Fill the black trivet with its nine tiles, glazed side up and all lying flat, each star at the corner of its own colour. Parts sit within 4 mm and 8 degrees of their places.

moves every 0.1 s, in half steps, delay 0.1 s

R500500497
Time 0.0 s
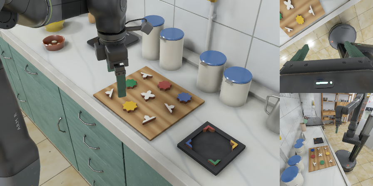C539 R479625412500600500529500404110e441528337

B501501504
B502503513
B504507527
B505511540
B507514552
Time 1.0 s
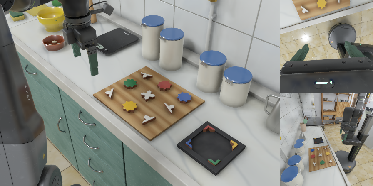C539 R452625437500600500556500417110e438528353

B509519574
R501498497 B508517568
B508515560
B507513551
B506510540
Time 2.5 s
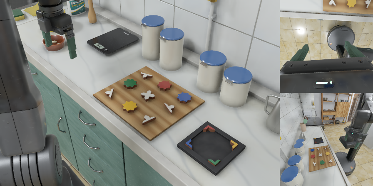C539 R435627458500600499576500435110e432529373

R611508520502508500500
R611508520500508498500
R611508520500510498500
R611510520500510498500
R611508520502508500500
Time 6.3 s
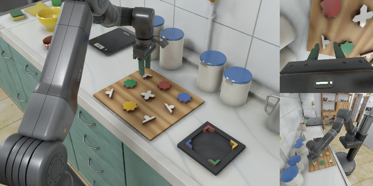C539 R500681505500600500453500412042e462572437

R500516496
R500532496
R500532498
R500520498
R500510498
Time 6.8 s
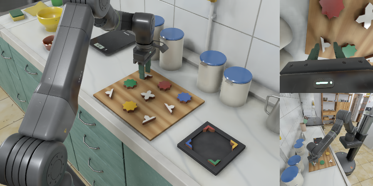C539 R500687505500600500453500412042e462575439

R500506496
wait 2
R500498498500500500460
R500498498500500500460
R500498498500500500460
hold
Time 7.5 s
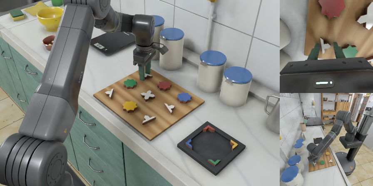C539 R500688505500600500453500412042e462576439

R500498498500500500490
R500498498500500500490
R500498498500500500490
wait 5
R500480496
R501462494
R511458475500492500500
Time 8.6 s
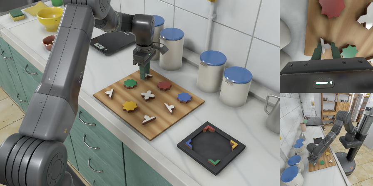C539 R500687505500600500453499412027e462575439

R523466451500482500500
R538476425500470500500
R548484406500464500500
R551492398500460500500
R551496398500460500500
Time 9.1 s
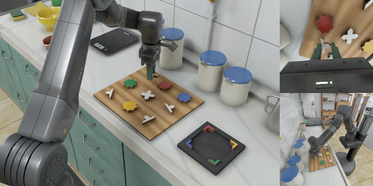C539 R507680491500600500471500404028e466565429

R551498398500460500500
R551498398500460500500
R551498398500458498500
R551498398500458498500
R551498398498460500500
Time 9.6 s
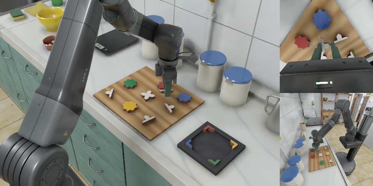C539 R521679464500600500509500400027e474556416

R551498398498460500500
R551498400500460500500
R549500400500460500500
R549502400500458500500
R547504402500460498500
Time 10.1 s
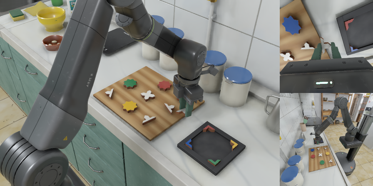C539 R535680437500600501545501411027e482552404

R539510419498468498500
R528514443498476498500
R515516470
R503514490500496500500
R498508498
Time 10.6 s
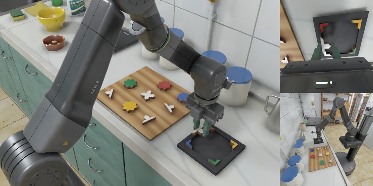C539 R544683419500600500566500425027e490552396

R498502500
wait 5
R498500500
hold
hold
hold
R500502500
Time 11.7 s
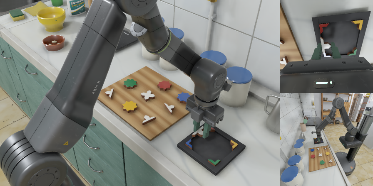C539 R544684419500600500566500425027e491553397

R500506500
R498516500
R498520498
R498516498
R500510500500498500510
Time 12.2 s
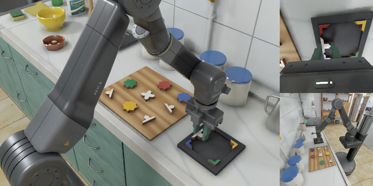C539 R544688419500600500566500425027e492555398

hold
hold
R498498498
hold
hold
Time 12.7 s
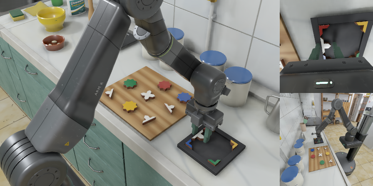C539 R544689419500600500567500426037e493556399

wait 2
R498480498
R496464502500502500500
R488456519500506500500
R478460539500510500493
R465468560500516498500
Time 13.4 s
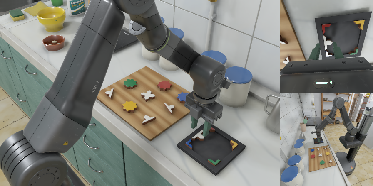C539 R543682422500600500565500424037e489552397

R456476575500522500500
R451488584500524500500
R453496584502524500500
R453504584502522500500
R455510580500522500500
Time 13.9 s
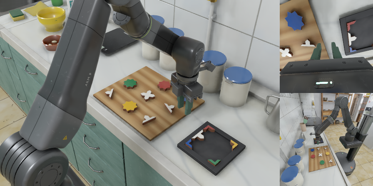C539 R531678443500600500548500412030e480551405

R461512565500518500500
R473512545502514500500
R487508524
R495502507
hold
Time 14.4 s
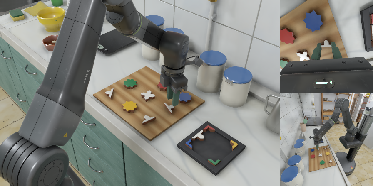C539 R524681456501600500537500407030e476555413

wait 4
R502498498
hold
hold
hold
R498518498
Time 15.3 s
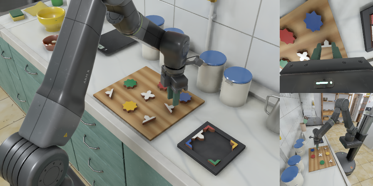C539 R524681456501600500537500407030e476555413

R498536498
R498536498
R500522498
R500512498500500500500
hold
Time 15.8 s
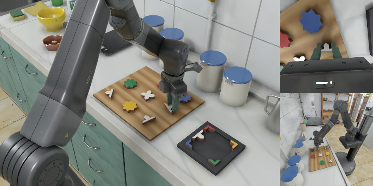C539 R524688456500600500537500407030e478558416

R500500498
R498498498500500500470
hold
hold
hold
hold
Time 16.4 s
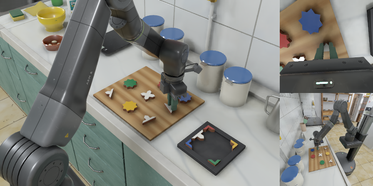C539 R524688456500600500537500407015e478559417

hold
R500480498
R501464494
R507460477500496500500
R517468454500490500500
R528476428500486500500
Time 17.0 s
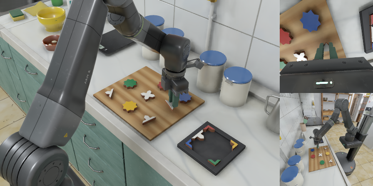C539 R525682453500600500539500408015e477555413

R534484410500484500500
R535492401500482500500
R535496401500482500500
R535498403498482500500
R537498403498480500500
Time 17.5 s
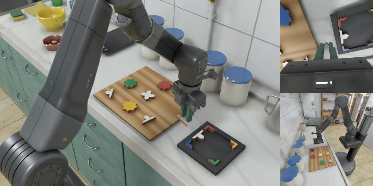C539 R534679429500600501553500415015e482550401

R537502401500480500500
R534506406500482500500
R528510422500486498500
R520512445498490498500
R509516471
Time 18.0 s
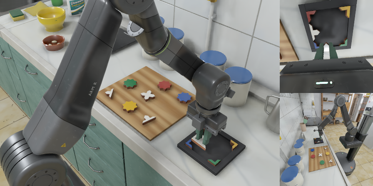C539 R543681406500600501566500425015e489548390

R501516490
R498510498
hold
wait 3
R498498502
hold
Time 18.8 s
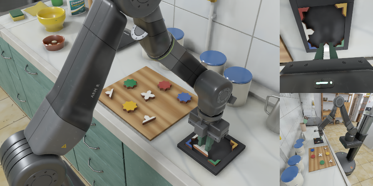C539 R544684403500600500567500426015e492550389

hold
hold
R498504500
R498510500500498500500
R498518498
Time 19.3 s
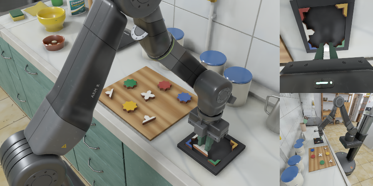C539 R544684404500600500567500426015e492550389

R498522498
R498518498
R498508500502500500510
R498502500502500500509
hold
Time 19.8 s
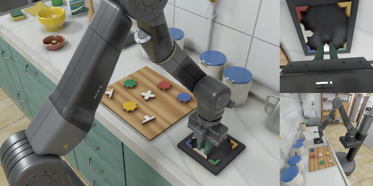C539 R544689404500600500567500426015e494553391

hold
hold
hold
hold
hold
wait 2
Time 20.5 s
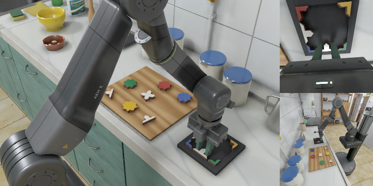C539 R544689404500600500567500426024e494553391

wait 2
R498482498
R496464500
R481454514500502500500
R461456533500504500518
R439466551500508500500
R423478563500510500500
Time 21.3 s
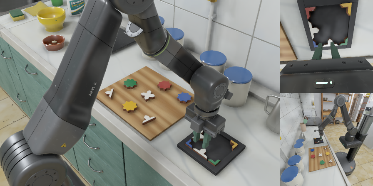C539 R540680407500600500566500425024e488547390

R417490570500510500500
R417496570500508500500
R417498568500508500500
R417500568500510500500
R419504569500510502500
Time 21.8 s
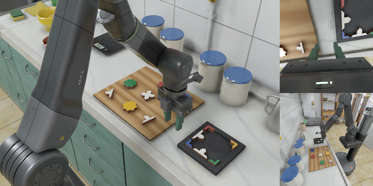C539 R519678425501600500560499420042e473544397

R421508565502510502500
R436512554502508500500
R452514538
R476508519500502502500
R492502505
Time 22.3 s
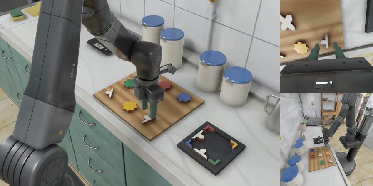C539 R501680441501600500553499415042e463545406

hold
hold
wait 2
R500498496
hold
hold
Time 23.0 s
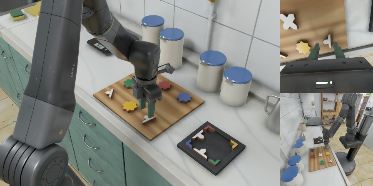C539 R500681442500600500553500415042e463545406

R500500498
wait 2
R500518498
R500534498
R500534498
R500522498
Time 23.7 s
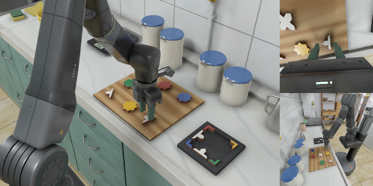C539 R500685442500600500553500415042e465547409

R500512498
hold
hold
R498500498502500500460
R498500498502500500460
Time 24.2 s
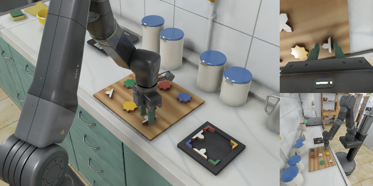C539 R501688442500600500553500415042e466549411

R500498498500500500460
hold
hold
R498500498500500500472
hold
